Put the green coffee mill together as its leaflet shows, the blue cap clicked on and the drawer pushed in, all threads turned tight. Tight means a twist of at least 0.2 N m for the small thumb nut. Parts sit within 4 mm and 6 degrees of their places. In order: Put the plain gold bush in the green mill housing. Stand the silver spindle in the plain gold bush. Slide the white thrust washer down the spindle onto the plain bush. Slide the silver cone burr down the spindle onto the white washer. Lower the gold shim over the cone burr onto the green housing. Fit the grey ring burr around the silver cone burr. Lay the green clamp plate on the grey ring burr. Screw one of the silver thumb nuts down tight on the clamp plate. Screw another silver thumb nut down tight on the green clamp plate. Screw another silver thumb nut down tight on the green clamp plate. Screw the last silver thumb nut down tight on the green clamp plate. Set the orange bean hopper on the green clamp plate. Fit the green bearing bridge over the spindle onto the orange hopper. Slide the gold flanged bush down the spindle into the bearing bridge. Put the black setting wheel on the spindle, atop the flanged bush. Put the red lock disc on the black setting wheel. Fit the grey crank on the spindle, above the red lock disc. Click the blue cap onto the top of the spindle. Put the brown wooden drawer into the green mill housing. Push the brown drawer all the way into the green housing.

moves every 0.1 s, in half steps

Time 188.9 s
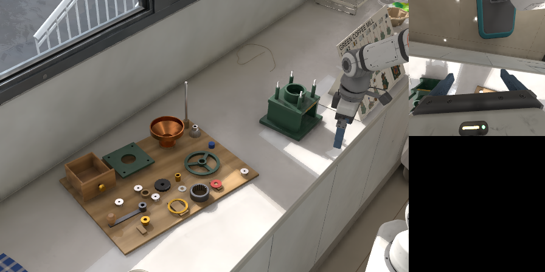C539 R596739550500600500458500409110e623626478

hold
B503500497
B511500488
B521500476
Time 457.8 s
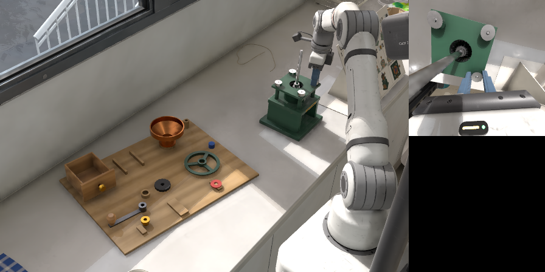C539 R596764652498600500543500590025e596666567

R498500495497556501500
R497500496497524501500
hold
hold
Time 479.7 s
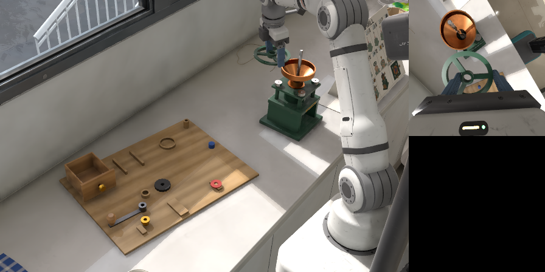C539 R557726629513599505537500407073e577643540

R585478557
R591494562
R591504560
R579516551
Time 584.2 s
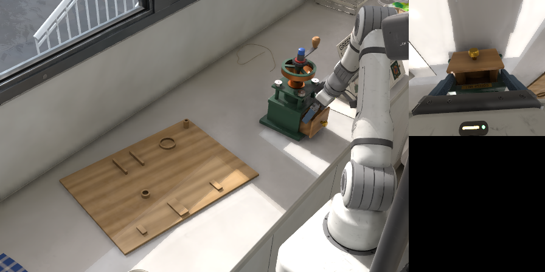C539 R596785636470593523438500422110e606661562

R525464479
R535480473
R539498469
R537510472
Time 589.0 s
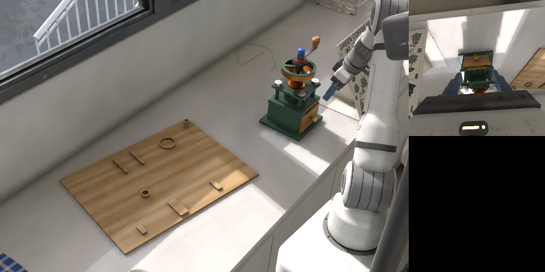C539 R605759629470593523438499422070e608645545

hold
hold
hold
hold
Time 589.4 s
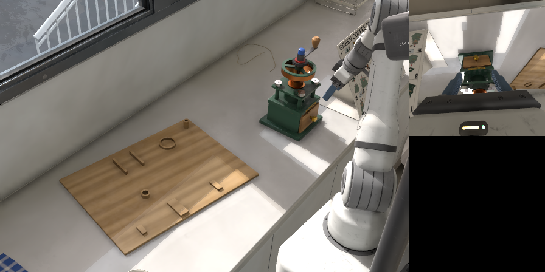C539 R605759629470593523438499422070e609645545

done
